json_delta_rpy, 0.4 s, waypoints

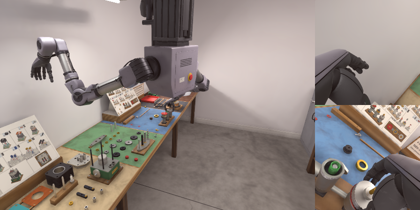R 384 -574 908, -1 -1 -100, 97 25 -1, 55, tips 15 12 124, 24 81 126, 5 82 125, -11 40 66, -27 38 59. L 593 424 1370, 0 0 -100, -100 0 0, 96, tips 15 12 123, 26 -105 124, 5 -106 125, -16 -106 122, -40 -102 103. Base. Camera -589 918 1618, 56 -75 -35, -80 -60 0

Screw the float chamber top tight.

{"right": {"position": {"x": 0.7, "y": -1.3, "z": 1.8}, "rotation": {"roll": 0.4, "pitch": -0.1, "yaw": 40.2}, "thumb": {"thumb_x": -0.1, "thumb_y": 0.1, "thumb_z": 0.0}, "index": {"index_x": -0.2, "index_y": -0.7, "index_z": 0.2}, "middle": {"middle_x": 0.0, "middle_y": -0.2, "middle_z": 0.7}, "ring": {"ring_x": -0.1, "ring_y": -0.1, "ring_z": -0.6}, "little": {"little_x": -0.2, "little_y": 0.0, "little_z": -0.2}}, "left": {"position": {"x": 0.0, "y": 0.1, "z": 0.1}}, "base": {"forward": 0.1, "left": -0.1, "turn_left": 0.0}}
